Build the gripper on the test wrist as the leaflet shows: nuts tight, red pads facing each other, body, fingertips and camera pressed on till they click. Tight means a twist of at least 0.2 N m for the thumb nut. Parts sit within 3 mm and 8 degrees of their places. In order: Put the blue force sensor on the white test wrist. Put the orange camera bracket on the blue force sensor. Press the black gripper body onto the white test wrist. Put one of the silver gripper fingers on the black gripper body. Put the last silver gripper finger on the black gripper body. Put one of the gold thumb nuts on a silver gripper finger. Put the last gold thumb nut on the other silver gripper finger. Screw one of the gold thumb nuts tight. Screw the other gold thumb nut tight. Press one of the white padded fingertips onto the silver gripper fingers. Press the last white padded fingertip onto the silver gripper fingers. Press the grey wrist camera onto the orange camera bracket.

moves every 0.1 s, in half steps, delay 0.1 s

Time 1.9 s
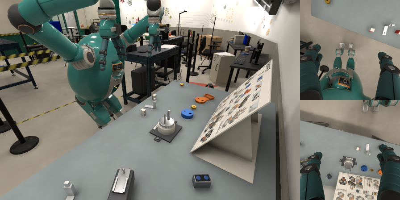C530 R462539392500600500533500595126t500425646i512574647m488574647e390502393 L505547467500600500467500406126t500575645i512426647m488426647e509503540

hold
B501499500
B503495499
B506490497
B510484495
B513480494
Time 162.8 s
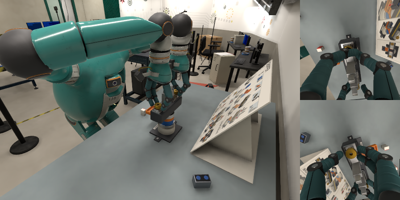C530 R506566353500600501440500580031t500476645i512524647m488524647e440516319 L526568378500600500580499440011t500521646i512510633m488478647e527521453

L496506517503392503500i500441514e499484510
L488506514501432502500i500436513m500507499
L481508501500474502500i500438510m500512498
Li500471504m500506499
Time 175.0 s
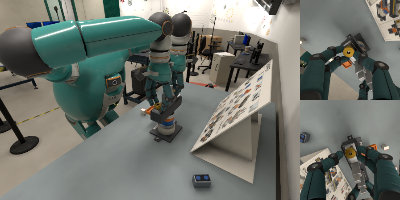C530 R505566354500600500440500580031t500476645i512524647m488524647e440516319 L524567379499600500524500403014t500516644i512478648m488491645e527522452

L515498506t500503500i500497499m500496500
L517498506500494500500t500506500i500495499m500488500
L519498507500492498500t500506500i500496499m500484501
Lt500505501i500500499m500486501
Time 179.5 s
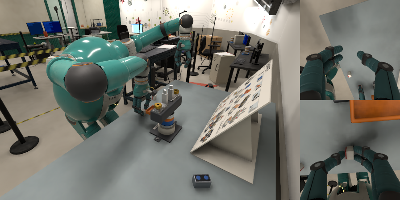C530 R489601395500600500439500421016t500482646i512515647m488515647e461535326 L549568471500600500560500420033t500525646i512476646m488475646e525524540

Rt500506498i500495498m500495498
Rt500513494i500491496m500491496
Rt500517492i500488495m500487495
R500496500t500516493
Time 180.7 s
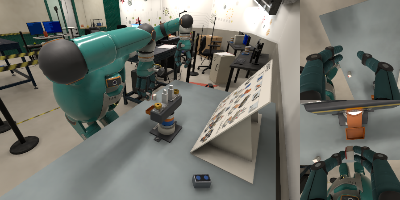C530 R497568383500600502440502420014t500483645i512514646m488514647e452520324 L549568471500600500560500420033t500525646i512476646m488475646e525524540

R541402436e481468501
R541404438500500498500
R538414441502500499500e493464513
R532432448e490456516
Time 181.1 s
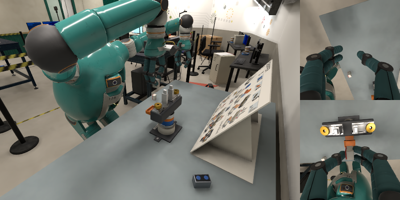C530 R506548370501600504440503420014t500483645i512514646m488514647e449514325 L549568471500600500560500420033t500525646i512476646m488475646e525524540

R521472464e491466512
R511508482e491488502
R504518493
hold
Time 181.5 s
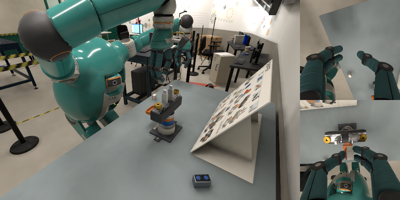C530 R509546364501600504440503420014t500483645i512514646m488514647e447510326 L549568471500600500560500420033t500525646i512476646m488475646e525524540

hold
hold
R510502494497500503500
R520506487496500507500
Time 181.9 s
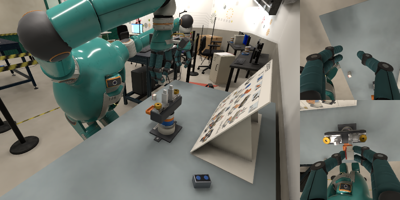C530 R510546364499600502440501420014t500483645i512514646m488514647e448510327 L549568471500600500560500420033t500525646i512476646m488475646e525524540

R518514488496502507500
R508516494497502503500
R502510499
R500504500
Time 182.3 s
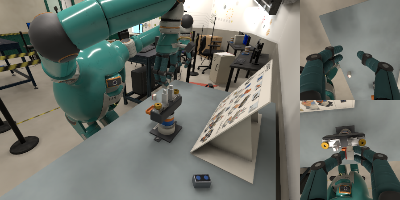C530 R512548362497600501440499420014t500483645i512514646m488514647e451511328 L549568471500600500560500420033t500525646i512476646m488475646e525524540

hold
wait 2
R500502500
R500504498
R500506498
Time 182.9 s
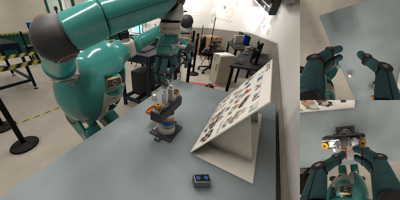C530 R512549362497600501440499420014t500483645i512514646m488514647e451511327 L549568471500600500560500420033t500525646i512476646m488475646e525524540

R500508500
R500510500
R500510500
R500510500
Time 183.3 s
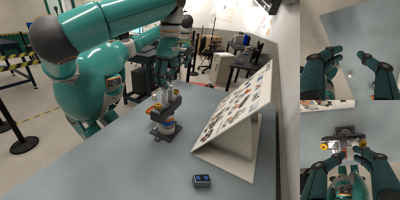C530 R512551362497600501440499420014t500483645i512514646m488514647e450512327 L549568471500600500560500420033t500525646i512476646m488475646e525524540

R500510500
hold
hold
L500500500
hold
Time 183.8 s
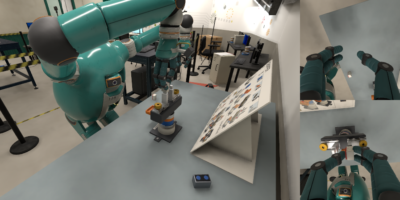C530 R512551362497600501439499420013t500484645i512514646m488514646e450512327 L549568472500600500560500420033t500525646i512476646m488475646e525524540

R500506500t500518492i500486494m500485494
R500510500t500522489i500482492m500481492
R500514498t500523489i500481492m500480491
R500512498
R500514500t500523489
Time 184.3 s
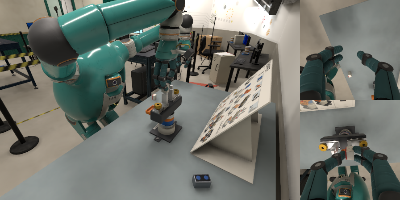C530 R511552362497600501439499420013t500484644i512514646m488514646e450512326 L549568472500600500560500420033t500525646i512476646m488475646e525524540

R500516500
R500518498
R500518498
hold
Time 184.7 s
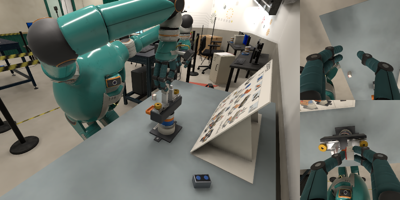C530 R511554362497600501439499420013t500484644i512514646m488514646e450513326 L549568472500600500560500420033t500525646i512476646m488475646e525524540

hold
R500504498
R500498498
R500494498
R500490498
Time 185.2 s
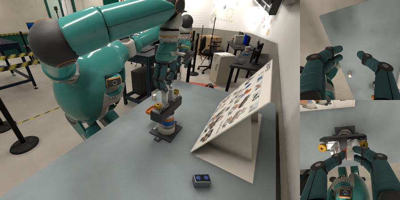C530 R511553362497600501439499420013t500484645i512514646m488514646e450513326 L549568472500600500560500420033t500525646i512476646m488475646e525524540

hold
hold
hold
R500498500
R500502500t500518492i500486494m500485494
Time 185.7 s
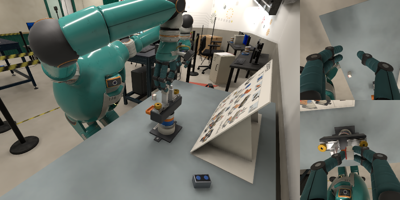C530 R511553362497600501439499420013t500484645i512514646m488514646e450513326 L549568471500600500560500420033t500525646i512476646m488475646e525524540

Rt500506498i500495498m500495498
Rt500499500i500501500m500501500
Rt500498500i500502500m500502500
Rt500497500i500503500m500503500
Rt500497500i500504500m500503500
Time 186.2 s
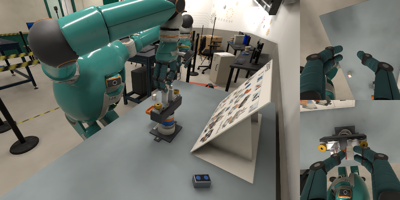C530 R511553362497600501439499420019t500480645i512517647m488517647e450513326 L549568471500600500560500420033t500525646i512476646m488475646e525524540

Rt500497500i500503500m500503500
Rt500499500i500504500m500503500
Rm500503500
hold
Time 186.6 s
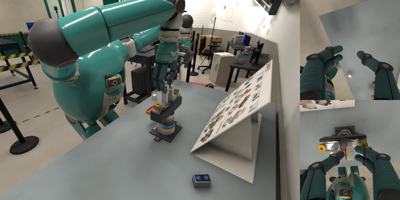C530 R511553362497600501439499420025t500478645i512521647m488520647e450513326 L549568471500600500560500420033t500525646i512476646m488475646e525524540

hold
R500478500t500499500
R500460506
R498466539500498500500
R494490571500496500500t500495500i500504500m500505500e521482524
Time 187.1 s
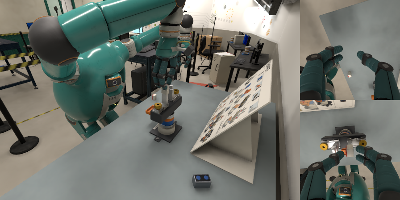C530 R511548365497600501440499420026t500478645i512521647m488521647e452511328 L549568471500600500560500420033t500525646i512476646m488475646e525524540

R491522593500494500500i500505500e527488525
R489548598500494500500
R491562601500492498500
R491564601500492498500
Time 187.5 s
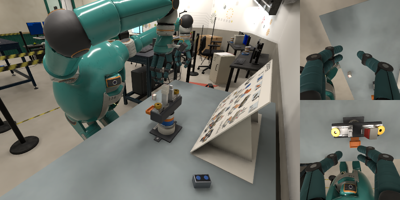C530 R510554384497600500443498418035t500473645i512525647m488526647e459510334 L549568472500600500560500420033t500525646i512476646m488475646e525524540

R491564601500492498500
R490564603500490498500
R491562601500490498500e552512555
R489562600500490498500e549508560
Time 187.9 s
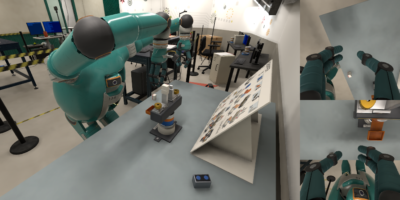C530 R508568406498600499449499414036t500473645i512526647m488526647e470513345 L549568471500600500560500420033t500525646i512476646m488475646e525524540

R489564600500492498500
R490564596502492499500
R493562585502494499500
R493558568500496498500
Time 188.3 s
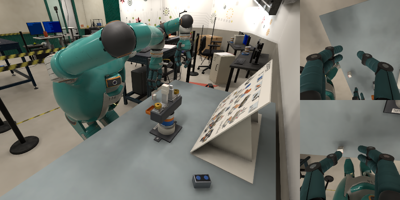C530 R506582427499600499455499411036t500473645i512526647m488526647e481517359 L549568472500600500560500420033t500525646i512476646m488475646e525524540

R496550540
R498540516
R500524502
hold
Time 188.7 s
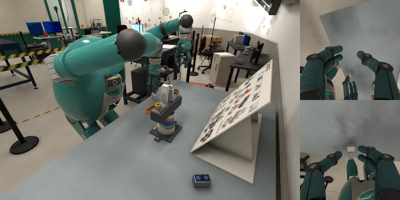C530 R505592434500600499456499410036t500473645i512526647m488526647e484522364 L549568471500600500560500420033t500525646i512476646m488475646e525524540

hold
hold
R495516497502496500500
R491532494502494500500t500503501i500495500m500496500
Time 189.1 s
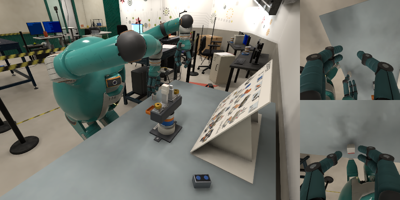C530 R504595434500600500457500410036t500473645i512526647m488526647e484523364 L549568472500600500560500420033t500525646i512476646m488475646e525524540

R493536494t500504501m500495500
R499530498t500505500i500495500m500495500
R498520500t500506500i500495500m500495500
Rt500506500i500495500m500495500
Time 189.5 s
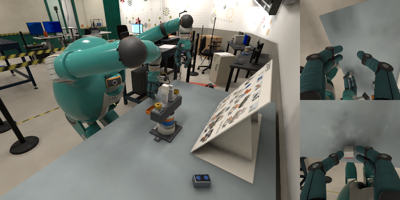C530 R504600433500600500458500409023t500479646i512520647m488520647e485526363 L549568472500600500560500420033t500525646i512476646m488475646e525524540

Rt500505500i500495500m500495500
Rt500506500i500495500m500495500
Rt500501500i500499500m500495500
Rt500504498i500496499m500497499
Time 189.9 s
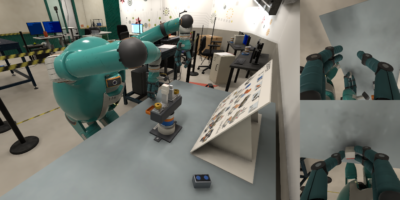C530 R503600433500600500458500409018t500482646i512518647m488517647e485526363 L549568471500600500560500420033t500525646i512476646m488475646e525524540

Rt500511496i500492497m500493497
Rt500517493i500487495m500489495
R500496500t500517493i500487495m500488495
R499480496t500517493i500486495
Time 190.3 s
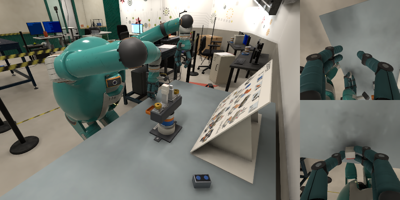C530 R503600433500600500458500409016t500483646i512517647m488516646e485526363 L549568471500600500560500420033t500525646i512476646m488475646e525524540

R499458487500496500500
R493440461500484500500m500488496
R488430435500470500500e459462436
R484426417500458500500
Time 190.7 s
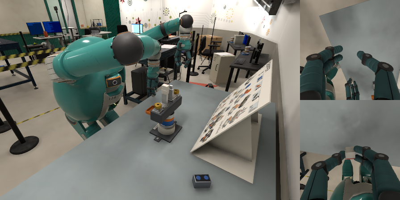C530 R502586423500600501473501404015t500484646i512516647m488516647e480520354 L549568471500600500560500420033t500525646i512476646m488475646e525524540

R483426411500448502500
R486428408498442501500
R492426409498438501500
R500426409498436501500
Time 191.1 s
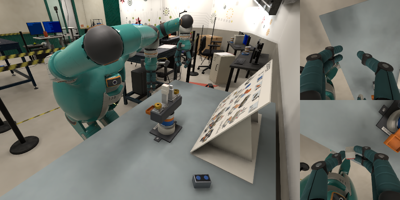C530 R499572406500600500511500401015t500484646i512516647m488516647e467516338 L549568471500600500560500420033t500525646i512476646m488475646e525524540

R513426410498434501500
R526426414498436501500
R538426417498438501500
R544428418498442501500e475474494
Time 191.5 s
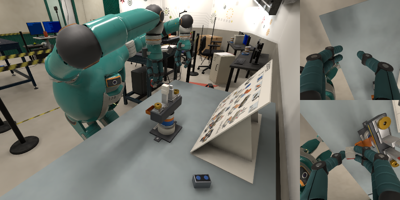C530 R505554385500600499560499420015t500484646i512516647m488516647e459516331 L549568471500600500560500420033t500525646i512476646m488475646e524524540

R545432421498448501500e472452505
R543440426498458500500e475452510
R537456435499468498500e485468509
R525488459498482500500e492492500
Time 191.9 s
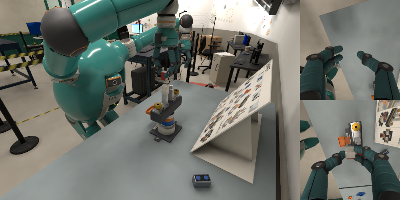C530 R514542370500600499579499439015t500484646i512516647m488516647e454507332 L549568472500600500560500420033t500525646i512476646m488475646e525524540

R511516482
R503522495498498500500
hold
hold
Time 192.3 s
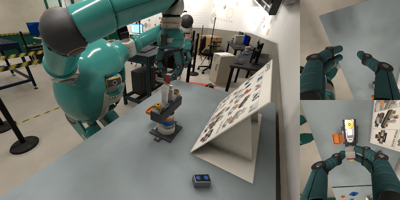C530 R515546368500600498580499441015t500484646i512516647m488516647e454508331 L549568471500600500560500420033t500525646i512476646m488475646e525524540

hold
R510502511
R518506519500502500500
R516512519
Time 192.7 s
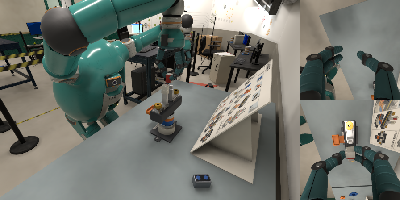C530 R517546371500600498580498440015t500484646i512516647m488516647e456508333 L549568471500600500560500420033t500525646i512476646m488475646e525524540

R510516511
R505512505499500498500
hold
R500500500
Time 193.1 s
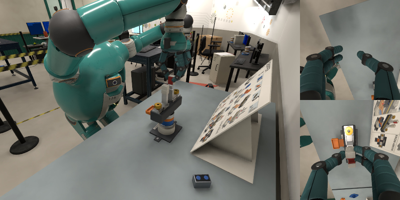C530 R518548372501600497580497440015t500484646i512516647m488516647e457509333 L549568471500600500560500420033t500525646i512476646m488475646e525524540

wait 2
R500502498
R500506498500500502500
R500508498
R500508500
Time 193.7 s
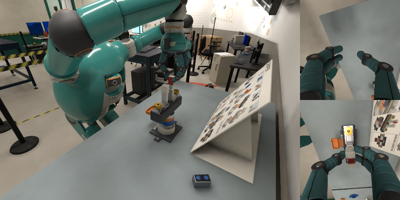C530 R518549372500600497580498440015t500484646i512516647m488516647e457509333 L549568471500600500560500420033t500525646i512476646m488475646e525524540

R500510500
R498510500m500487495
R500510500
R500512500
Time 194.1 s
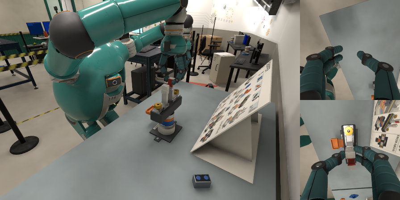C530 R518551372501600497580498440015t500484646i512516647m488516647e457510333 L549568472500600500560500420033t500525646i512476646m488475646e525524540

hold
hold
hold
R500508500t500523489i500481492m500482492
R500512500t500524488i500479491m500481492
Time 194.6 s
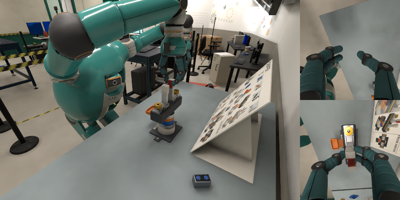C530 R518552372501600497580498440015t500484645i512516647m488516647e457510333 L549568472500600500560500420033t500525646i512476646m488475646e525524540

R500516500t500525488m500480492
R500518500
R500520500t500524488
R500522498
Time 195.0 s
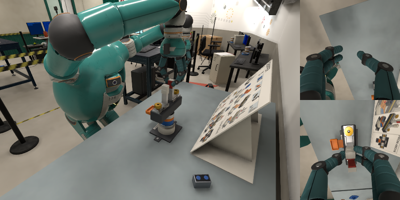C530 R518553372501600497580497440014t500484645i512516646m488515646e457511332 L549568472500600500560500420033t500525646i512476646m488475646e525524540

Rm500480491
hold
R502514500
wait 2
R502508500
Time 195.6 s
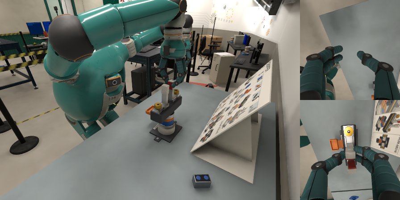C530 R518554372501600497580497440014t500484645i512516646m488515646e457511332 L549568472500600500560500420033t500525646i512476646m488475646e525524540

R500502500
R500498500
R502494500
hold
hold
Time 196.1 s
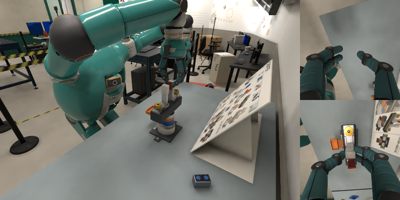C530 R518553372500600497580498440015t500484645i512516647m488515646e458511332 L549568471500600500560500420033t500525646i512476646m488475646e525524540

R500500500
R500504500t500519492i500484494m500485494
R500504500t500506497i500494498m500495498
Rt500499500i500501500m500501500
Rt500498500i500502500m500502500
